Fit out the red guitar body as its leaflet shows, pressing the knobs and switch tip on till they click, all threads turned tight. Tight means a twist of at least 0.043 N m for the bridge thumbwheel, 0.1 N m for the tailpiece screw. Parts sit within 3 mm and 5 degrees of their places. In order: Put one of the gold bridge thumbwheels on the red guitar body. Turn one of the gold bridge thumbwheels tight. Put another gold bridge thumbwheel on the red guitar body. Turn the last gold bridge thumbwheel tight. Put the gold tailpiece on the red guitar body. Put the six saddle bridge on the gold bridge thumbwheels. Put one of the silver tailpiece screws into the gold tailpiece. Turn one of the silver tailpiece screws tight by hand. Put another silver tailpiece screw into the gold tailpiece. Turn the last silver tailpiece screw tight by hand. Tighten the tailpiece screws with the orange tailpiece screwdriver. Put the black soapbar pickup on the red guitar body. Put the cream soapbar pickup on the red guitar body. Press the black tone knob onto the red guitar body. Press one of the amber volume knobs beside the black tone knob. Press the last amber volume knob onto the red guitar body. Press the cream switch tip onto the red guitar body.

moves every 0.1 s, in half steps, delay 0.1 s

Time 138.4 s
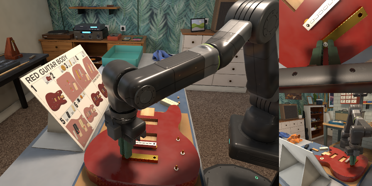C528 R491600346500600500572500430009e573515378

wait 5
R503500501500500500510
R503500501500500500509
hold
hold
hold
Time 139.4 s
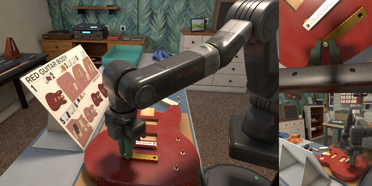C528 R491601346500600500572500430019e573515378

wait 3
R502482499
R504466505500498500500
R511456530500484500500
R517454560500468500500
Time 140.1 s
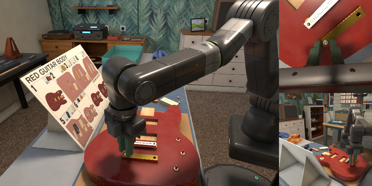C528 R491597346500600500572500431018e574514378

R525464589500452500500
R531480610500440500500
R534492620500436500500
R534496620500434500503
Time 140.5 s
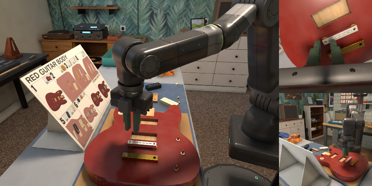C528 R495590364500600500591500459018e581505389

R534498620500434500500
R534498620500434500500
R536498619502434499500
R536498619502434499504
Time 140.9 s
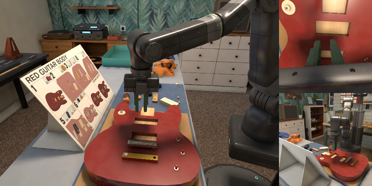C528 R502590390500600499600500508018e588498401

R534498620502434499500
R532498620500434500500
R534498620500434500500
R534498620503434501500
